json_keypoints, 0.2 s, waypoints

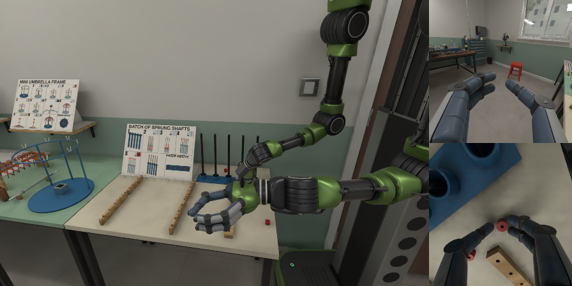R 427 -170 740, 0 0 -100, -77 64 0, 22, tips 0 -20 145, 12 19 147, -12 19 147. L 604 332 1045, 87 49 -8, 49 -87 -3, 16, tips 0 17 146, 12 -16 147, -12 -16 146. Base. Camera 562 679 1364, 1 -92 -40, -100 -1 -2
{"right": {"points": [427.6, -170.7, 859.8, 443.7, -183.9, 739.7, 411.3, -156.9, 739.8], "thumb": [0.0, -19.8, 145.4], "index": [11.5, 19.5, 146.7], "middle": [-11.5, 19.3, 146.6]}, "left": {"points": [499.4, 273.0, 1054.6, 612.5, 315.8, 1044.4, 594.9, 347.3, 1045.4], "thumb": [0.0, 17.1, 145.7], "index": [11.5, -16.0, 146.9], "middle": [-11.5, -16.1, 146.4]}, "base": [0.0, 0.0, 0.000]}

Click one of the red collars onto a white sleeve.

{"right": {"points": [427.6, -170.9, 858.0, 437.7, -178.9, 738.0, 417.6, -162.1, 738.0], "thumb": [0.0, -11.2, 145.4], "index": [11.5, 11.0, 146.7], "middle": [-11.5, 10.8, 146.7]}, "left": {"points": [498.8, 275.0, 1054.2, 612.2, 316.7, 1044.0, 595.2, 348.0, 1045.2], "thumb": [0.0, 17.2, 145.6], "index": [11.5, -16.1, 146.9], "middle": [-11.5, -14.4, 146.2]}, "base": [0.2, -0.4, 0.001]}
